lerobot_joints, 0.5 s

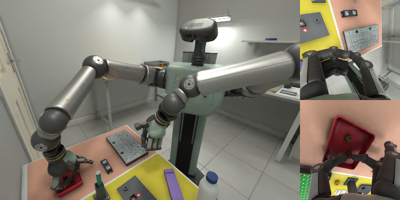R joints -67 146 36 69 -66 37 -59, 588 -409 21, -16 1 -99, -99 2 16, 10, tips 0 -16 129, 23 88 140, 0 11 130, -23 88 140. L joints 120 9 -110 108 -34 23 -115, 410 -164 150, -11 -48 -87, -70 -58 41, 0, tips 0 -1 145, 23 -11 108, 0 -12 108, -23 -11 108. Torso joints 608. Base. Camera 846 9 540, -87 -30 -39, -34 94 2
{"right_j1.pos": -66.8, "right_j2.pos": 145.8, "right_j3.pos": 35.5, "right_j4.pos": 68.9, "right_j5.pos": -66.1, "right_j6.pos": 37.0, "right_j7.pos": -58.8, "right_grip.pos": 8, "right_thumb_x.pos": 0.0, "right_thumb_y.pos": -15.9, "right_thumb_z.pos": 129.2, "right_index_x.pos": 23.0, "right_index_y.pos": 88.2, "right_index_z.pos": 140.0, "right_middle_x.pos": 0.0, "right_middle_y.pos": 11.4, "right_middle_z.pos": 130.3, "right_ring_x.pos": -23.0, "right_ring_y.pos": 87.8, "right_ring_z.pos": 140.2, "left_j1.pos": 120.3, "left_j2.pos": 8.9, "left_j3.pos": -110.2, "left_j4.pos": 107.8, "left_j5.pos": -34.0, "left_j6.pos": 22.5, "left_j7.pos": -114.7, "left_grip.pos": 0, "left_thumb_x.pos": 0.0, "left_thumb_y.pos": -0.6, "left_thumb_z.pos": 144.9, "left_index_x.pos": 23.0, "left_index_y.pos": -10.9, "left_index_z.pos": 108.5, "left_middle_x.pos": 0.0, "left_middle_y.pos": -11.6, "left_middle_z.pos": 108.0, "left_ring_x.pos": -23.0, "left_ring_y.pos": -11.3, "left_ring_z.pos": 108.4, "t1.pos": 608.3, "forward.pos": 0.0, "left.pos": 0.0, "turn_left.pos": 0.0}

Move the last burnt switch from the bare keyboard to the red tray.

{"right_j1.pos": -66.8, "right_j2.pos": 145.8, "right_j3.pos": 35.5, "right_j4.pos": 68.9, "right_j5.pos": -66.1, "right_j6.pos": 37.0, "right_j7.pos": -58.8, "right_grip.pos": 10, "right_thumb_x.pos": 0.0, "right_thumb_y.pos": -16.9, "right_thumb_z.pos": 129.2, "right_index_x.pos": 23.0, "right_index_y.pos": 88.1, "right_index_z.pos": 140.0, "right_middle_x.pos": 0.0, "right_middle_y.pos": 13.4, "right_middle_z.pos": 130.5, "right_ring_x.pos": -23.0, "right_ring_y.pos": 87.8, "right_ring_z.pos": 140.3, "left_j1.pos": 120.4, "left_j2.pos": 8.9, "left_j3.pos": -110.2, "left_j4.pos": 107.8, "left_j5.pos": -34.0, "left_j6.pos": 22.5, "left_j7.pos": -114.7, "left_grip.pos": 0, "left_thumb_x.pos": 0.0, "left_thumb_y.pos": -0.7, "left_thumb_z.pos": 144.8, "left_index_x.pos": 23.0, "left_index_y.pos": -10.7, "left_index_z.pos": 107.9, "left_middle_x.pos": 0.0, "left_middle_y.pos": -11.4, "left_middle_z.pos": 107.9, "left_ring_x.pos": -23.0, "left_ring_y.pos": -12.0, "left_ring_z.pos": 108.2, "t1.pos": 608.3, "forward.pos": 0.0, "left.pos": 0.1, "turn_left.pos": 0.0}
